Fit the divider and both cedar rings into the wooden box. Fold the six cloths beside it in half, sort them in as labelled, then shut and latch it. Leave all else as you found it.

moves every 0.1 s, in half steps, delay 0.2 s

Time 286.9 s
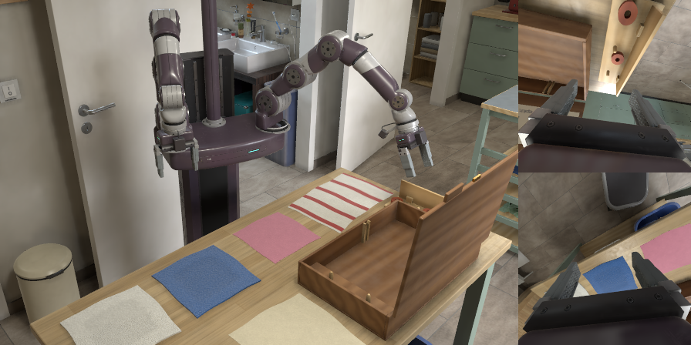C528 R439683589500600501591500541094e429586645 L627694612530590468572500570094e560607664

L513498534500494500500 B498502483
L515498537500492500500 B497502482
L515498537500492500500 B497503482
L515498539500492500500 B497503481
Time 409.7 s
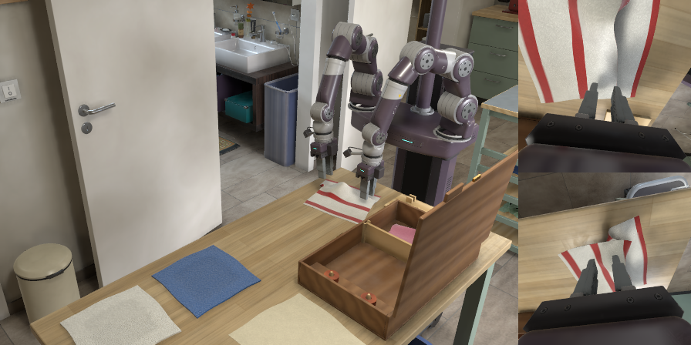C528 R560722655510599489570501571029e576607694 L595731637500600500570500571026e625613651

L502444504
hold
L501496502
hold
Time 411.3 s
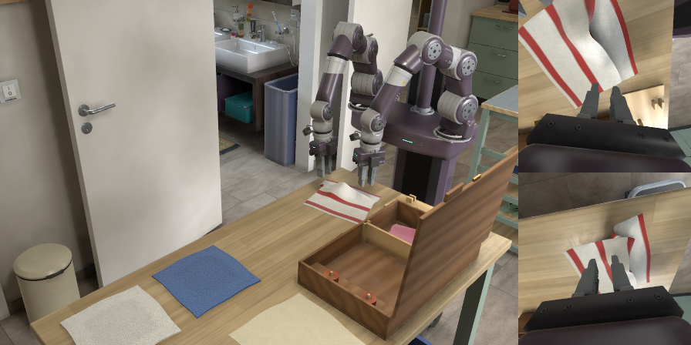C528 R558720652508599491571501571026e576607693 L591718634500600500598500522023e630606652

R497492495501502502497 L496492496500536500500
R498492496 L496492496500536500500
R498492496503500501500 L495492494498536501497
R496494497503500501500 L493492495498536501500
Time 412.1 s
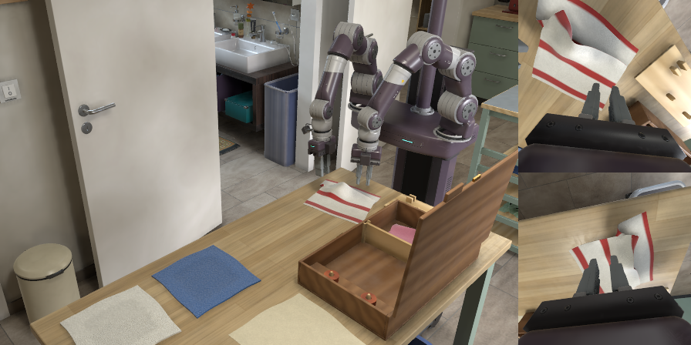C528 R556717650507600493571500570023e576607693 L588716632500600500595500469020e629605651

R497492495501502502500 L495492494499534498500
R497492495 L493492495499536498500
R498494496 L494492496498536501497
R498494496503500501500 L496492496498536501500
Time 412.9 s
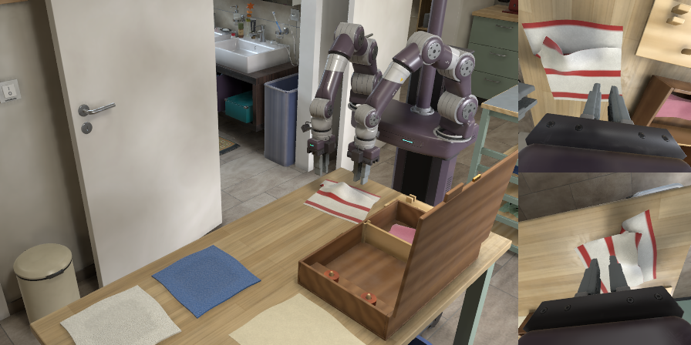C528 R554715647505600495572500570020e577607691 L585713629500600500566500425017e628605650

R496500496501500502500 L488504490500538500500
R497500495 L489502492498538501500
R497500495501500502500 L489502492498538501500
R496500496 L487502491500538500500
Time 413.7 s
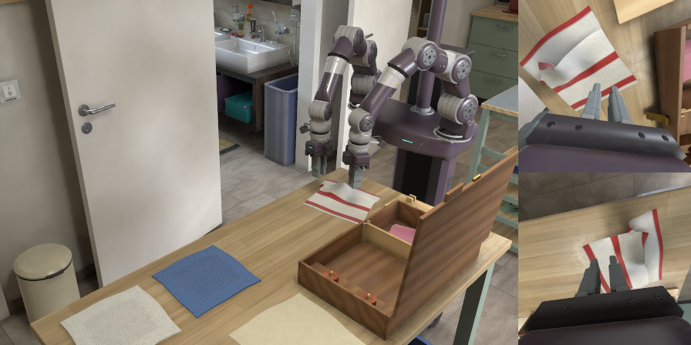C528 R552716644503600497572501570020e576609689 L579715624500600500516500401017e624609647

R497500495501500502500 L488502490500540500500
R495500494 L488502490500538500500
R495500494501500502500 L487502491498538501500
R495500494 L489504492498538501500
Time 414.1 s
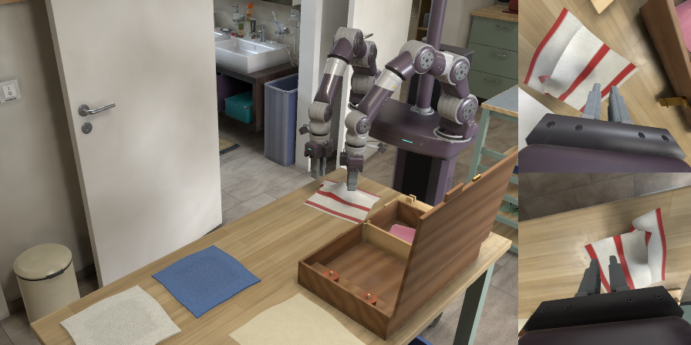C528 R551717643502600497572501570020e576610688 L577716622500600500487500401017e622612646

R497500495501500502500 L489504492500538500500
R497500495 L488502490500538500500
R497500495503500501500 L488502490500538500500
R497500495 L488502490498538501500
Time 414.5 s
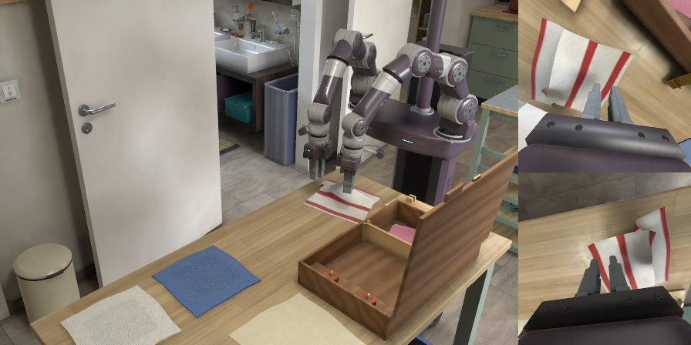C528 R550717641501600498572501570020e575612687 L574717620500600500460500408017e620614645

R497500495501500502500 L488502490498538501500
R496500496 L488502490500538500500
R496500496501500502500 L489502492500536500500
L493502495498524501500
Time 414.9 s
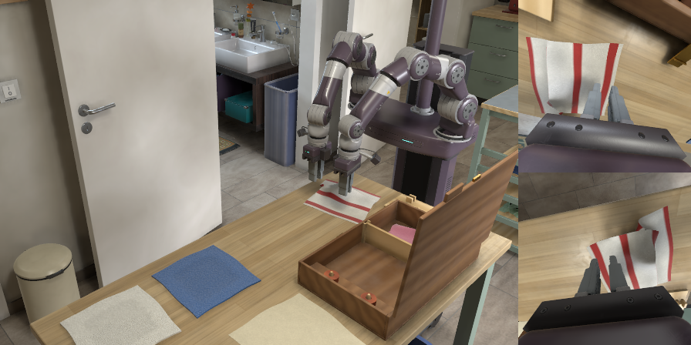C528 R549717640500600499572501570020e575613686 L571717618500600500436500423017e619616643

hold
hold
hold
R508520489 L510520497
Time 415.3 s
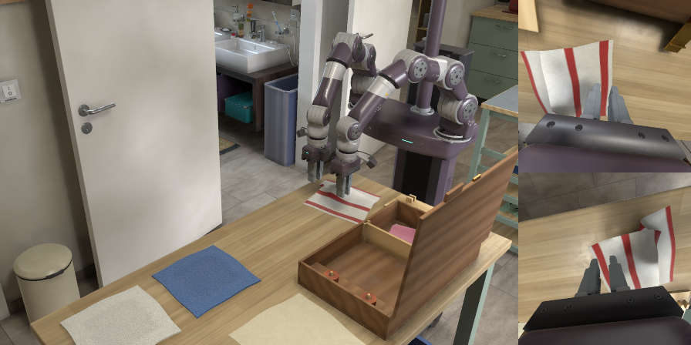C528 R548718639500600500572500570020e575613685 L570718617500600500428500431017e618617643

R513542478 L518542491
R515552472 L521552485
R515550472 L521550485500500500500
R517550476 L522550486
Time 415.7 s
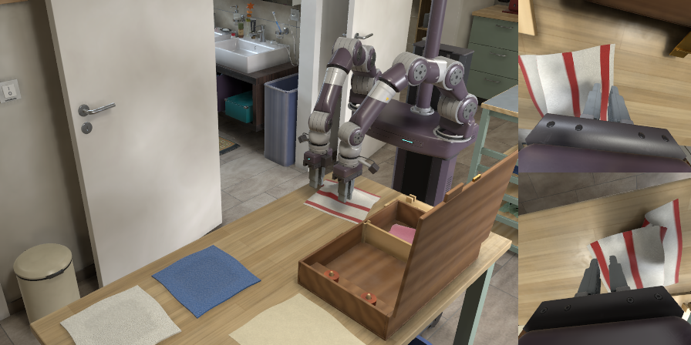C528 R550725636500600500572500570020e574619681 L573725615500600500428500431017e617620640

R516546478 L521546489
R509530487 L515530495
hold
hold
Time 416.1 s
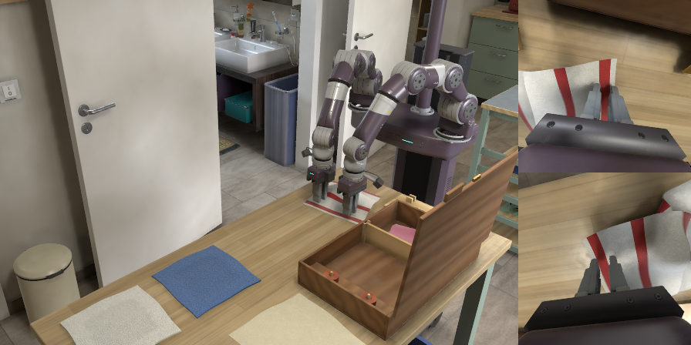C528 R553734631500600500572500570020e575627676 L576735612500600500428500431017e616626637

R502496504
hold
hold
R501500502 L500500500
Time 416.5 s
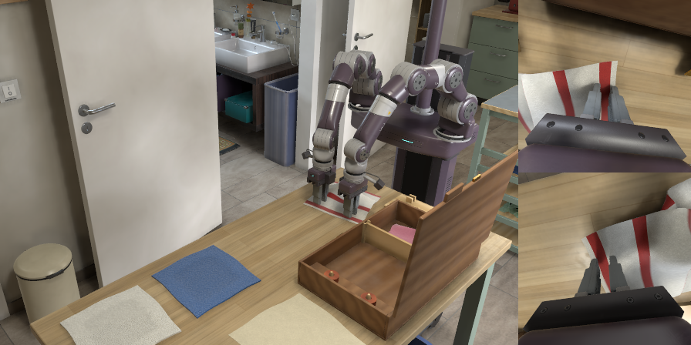C528 R553734631500600500572500570020e575627676 L576735612500600500428500431017e616625637

R501504502 L500502500
R501506502 L501506502
R501506502 L501506502
R501506502 L501506502
R501506502 L503506501
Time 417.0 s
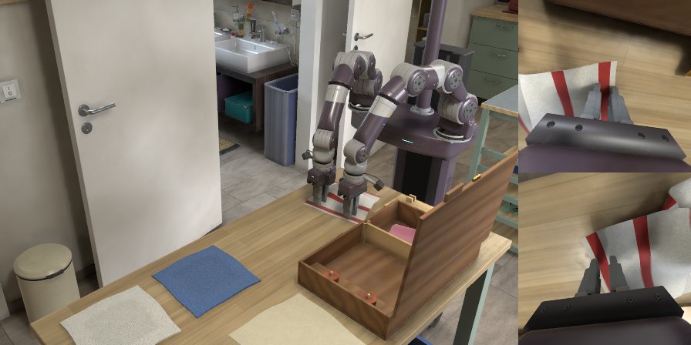C528 R553736631500600500572500570020e575628675 L576736612500600500428500431017e616627637

R501506502 L504506503
R501506502 L501506502
R501506502 L501506502
R501498502 L501498502
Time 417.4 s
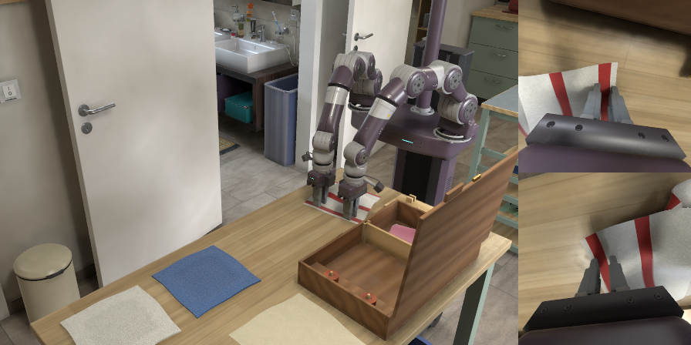C528 R553737631500600500572500570020e574629675 L576737612500600500428500431017e615628637

hold
hold
hold
hold
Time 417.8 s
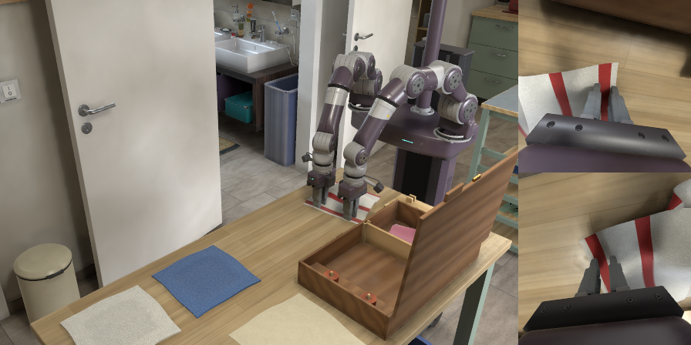C528 R553738631500600500572500570020e574629675 L576737612500600500428500431017e615628637

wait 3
R501500502 L501500502
R501502502
R501502502 L501502502
R494502496 L495502498
R485502492 L485500492
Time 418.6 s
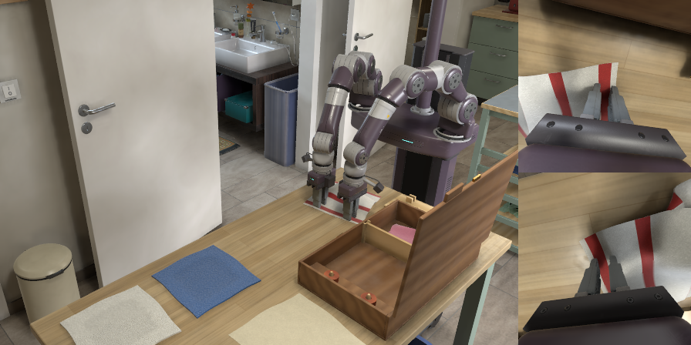C528 R553738631500600500572500570020e574630675 L576737612500600500428500431017e615628637

R478502488 L475502486
R476502488 L472502485
R476504488500500500497 L473500487
R476502488500500500508 L473502487
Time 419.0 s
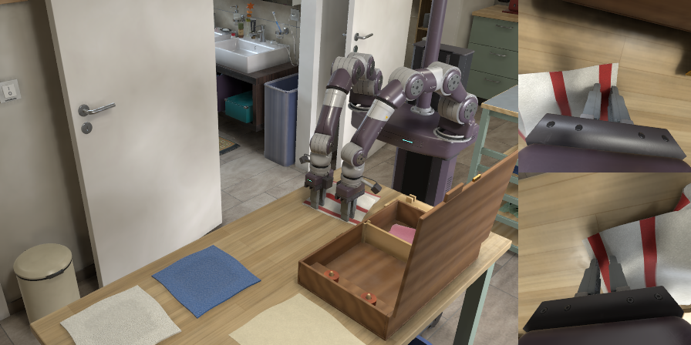C528 R550738629500600500572500570020e572633674 L573737610500600500428500431017e613631636

R475502490 L472502485
R474502489 L474500484
R476502488 L474500484
R476502488 L474500484
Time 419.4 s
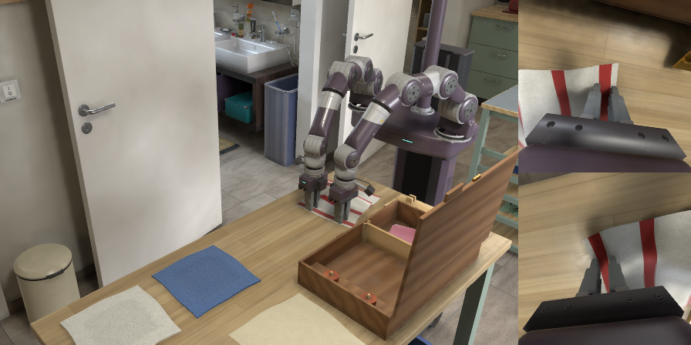C528 R544738626500600500572500570018e570637673 L567737607500600500428500431017e611635634

R474500489 L472500485
R477500489 L473502487
R476502488 L474502484
R475502486 L474500484
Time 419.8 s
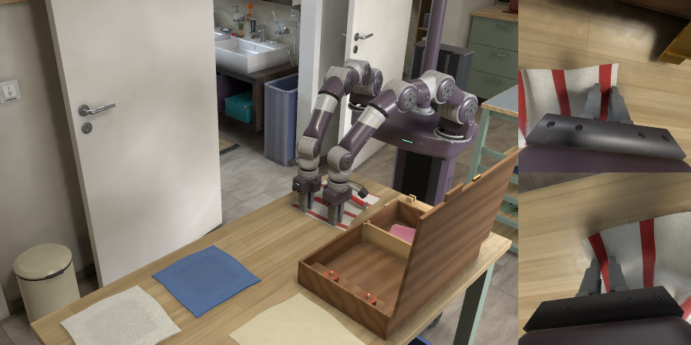C528 R538738623500600500572500570018e567641673 L561737603500600500428500431017e609640633

R474500484 L473500482
R474502484 L472502480
R482502491 L475502481
R495502498498500501500
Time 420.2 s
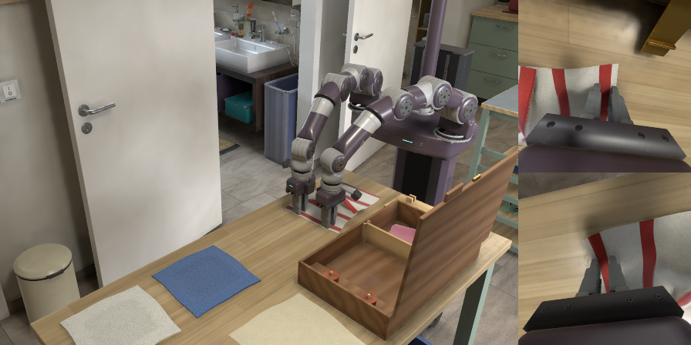C528 R534738620500600500572500570018e565648672 L556737600500600500428500431017e606647631

hold
hold
Le495502498
Le494500496
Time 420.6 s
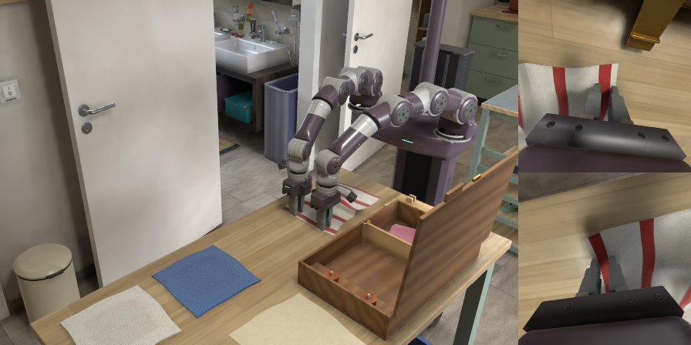C528 R532738619500600500572501570018e564648672 L553737598500600500428500431017e605649631

R498500501499500503500 L499502498498500501500
R494500496496500504500 L493500495494500505500
R489500492493500508500 L489500492491500509500
R487500491491500509500 L489498492491500509500
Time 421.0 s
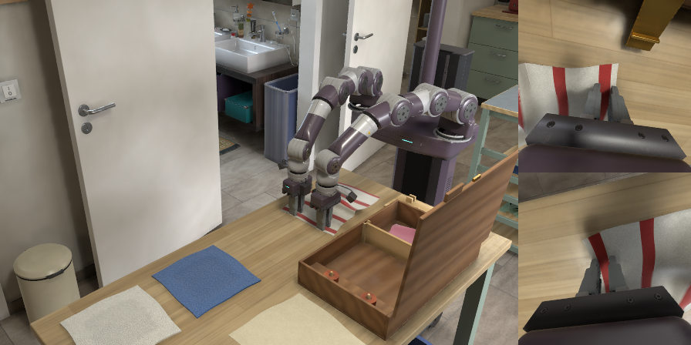C528 R531738619499600499572502570018e564648672 L552737598499600499428499431018e605648631

R486498489491500509500 L489498492491500509500
R486498489491500509500 L489500492492500511500
R488498490491500509500 L488498490492500511500
R488498490491502509500 L490498489491500509500
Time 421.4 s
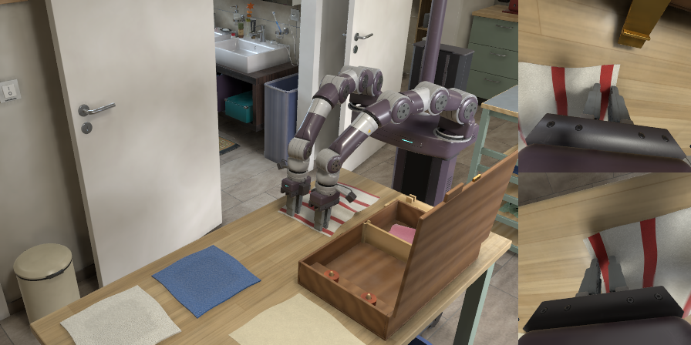C528 R529738617493600493571510569018e564646672 L550737596493600493428490431018e606645631

R486498489491500509500 L490498489491500509500
R486498489493500508500 L488498490491500509500
R483498488493500508500 L486498489493500508500
R483496488493500508500 L486498489493500508500
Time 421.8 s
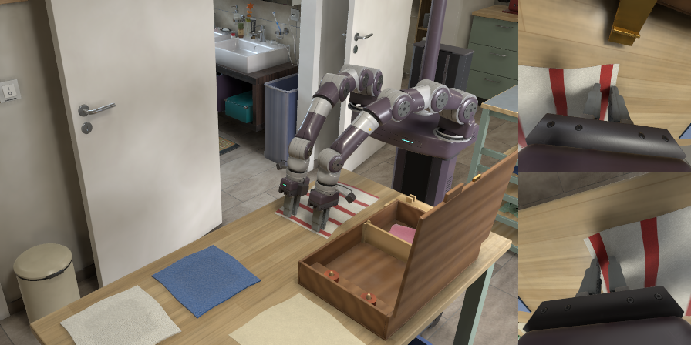C528 R526738614487598488571518568018e565645673 L548737593487598487429482432017e606644632

R483496488493500508500 L487496488493500508500
R485496488493500508500 L487496488493500508500
R485496488493500508500 L486496489493500508500
R486494489492500506500 L486496489492500506500
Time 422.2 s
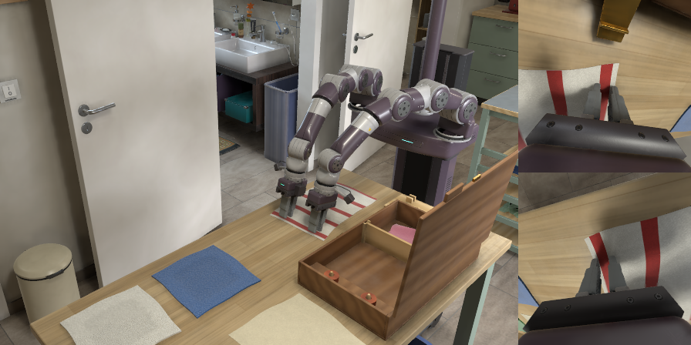C528 R522737611482597483570525567018e564646673 L544736591482597483430475433017e606645632

R486494489492500506500 L488494490492500506500
R483496488493500508500 L487494488493500508500
R487498491495500507500 L489496492495500507500
hold
